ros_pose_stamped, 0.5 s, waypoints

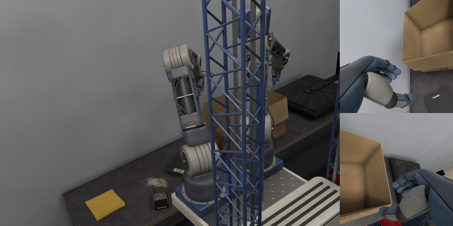R 550 -627 364, 0 10 -100, 66 -75 -8, 44, tips 12 12 104, 18 67 105, 3 68 105, -10 68 102. L 663 -225 412, -3 8 -100, -66 75 8, 44, tips 13 -11 105, 18 -67 105, 3 -68 105, -10 -68 102. Camera -673 760 1242, 75 -45 -49, -56 -82 -11
right_pose: {position: {x: 0.5497, y: -0.6266, z: 0.3639}, orientation: {x: -0.934, y: -0.353, z: -0.015, w: 0.046}}
right_gripper: {position: 0.0435}
right_thumb: {thumb_x: 0.0125, thumb_y: 0.0116, thumb_z: 0.1042}
right_index: {index_x: 0.0177, index_y: 0.0673, index_z: 0.1052}
right_middle: {middle_x: 0.0034, middle_y: 0.0680, middle_z: 0.1053}
right_ring: {ring_x: -0.0105, ring_y: 0.0683, ring_z: 0.1024}
left_pose: {position: {x: 0.6629, y: -0.2250, z: 0.4121}, orientation: {x: -0.352, y: 0.935, z: 0.042, w: 0.002}}
left_gripper: {position: 0.0438}
left_thumb: {thumb_x: 0.0126, thumb_y: -0.0111, thumb_z: 0.1046}
left_index: {index_x: 0.0177, index_y: -0.0675, index_z: 0.1054}
left_middle: {middle_x: 0.0035, middle_y: -0.0676, middle_z: 0.1053}
left_ring: {ring_x: -0.0105, ring_y: -0.0684, ring_z: 0.1023}

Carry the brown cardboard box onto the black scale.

right_pose: {position: {x: 0.6303, y: -0.6982, z: 0.3056}, orientation: {x: -0.994, y: -0.078, z: -0.046, w: 0.062}}
right_gripper: {position: 0.0436}
right_thumb: {thumb_x: 0.0121, thumb_y: 0.0112, thumb_z: 0.1042}
right_index: {index_x: 0.0176, index_y: 0.0680, index_z: 0.1049}
right_middle: {middle_x: 0.0033, middle_y: 0.0678, middle_z: 0.1052}
right_ring: {ring_x: -0.0105, ring_y: 0.0681, ring_z: 0.1024}
left_pose: {position: {x: 0.6774, y: -0.3192, z: 0.3176}, orientation: {x: -0.075, y: 0.995, z: 0.065, w: 0.023}}
left_gripper: {position: 0.0442}
left_thumb: {thumb_x: 0.0127, thumb_y: -0.0108, thumb_z: 0.1046}
left_index: {index_x: 0.0176, index_y: -0.0676, index_z: 0.1054}
left_middle: {middle_x: 0.0034, middle_y: -0.0681, middle_z: 0.1054}
left_ring: {ring_x: -0.0105, ring_y: -0.0676, ring_z: 0.1023}
